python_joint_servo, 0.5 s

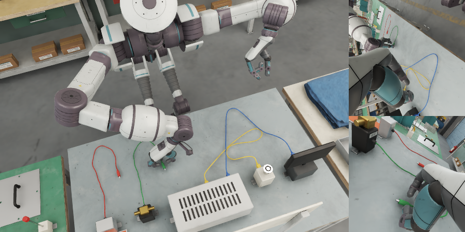R joints 148 29 -118 110 92 -104 169, 681 -144 18, 5 0 -100, -5 -100 0, 12, tips 24 35 133, 26 81 135, 9 54 93. L joints 153 92 -82 129 114 -79 -66, 531 393 263, 58 20 -79, 3 97 26, 6, tips 21 -39 153, 23 -77 155, 8 -54 93. Torso joints 270. Camera 1209 -164 1214, -53 11 -84, 31 95 -8
right.servo_j([2.578, 0.504, -2.057, 1.928, 1.614, -1.813, 2.956])
right.gripper.move(0.012)
right.move_thumb(0.024, 0.035, 0.133)
right.move_index(0.026, 0.081, 0.135)
right.move_middle(0.009, 0.054, 0.093)
left.servo_j([2.667, 1.610, -1.424, 2.245, 1.987, -1.384, -1.148])
left.gripper.move(0.006)
left.move_thumb(0.021, -0.039, 0.153)
left.move_index(0.023, -0.077, 0.155)
left.move_middle(0.008, -0.054, 0.093)
torso.move(0.270)

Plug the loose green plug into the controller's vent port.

right.servo_j([2.559, 0.502, -2.063, 1.927, 1.596, -1.803, 2.964])
right.move_thumb(0.024, 0.036, 0.133)
right.move_index(0.026, 0.081, 0.134)
right.move_middle(0.009, 0.054, 0.092)
left.move_thumb(0.021, -0.039, 0.154)
left.move_index(0.023, -0.078, 0.155)
